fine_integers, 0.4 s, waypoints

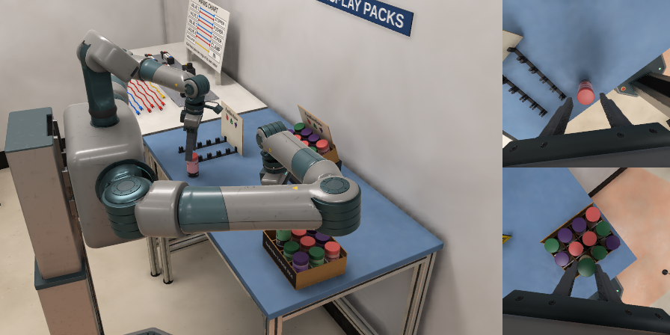R 482 -111 148, 10 -9 -99, -63 -78 0, 41. L 343 423 101, -13 6 -99, -40 -91 0, 66. Base. Camera 24 -1156 1025, 28 80 -53, 94 -33 0
48196,-11149,14765,29075,-10323,1958,4132,34287,42307,10055,-30396,6406,2174,6612,0,0,0

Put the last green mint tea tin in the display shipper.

48131,-11137,9244,29092,-10317,1979,3311,34233,42254,8381,-30408,6412,2188,6612,9,-2,-2
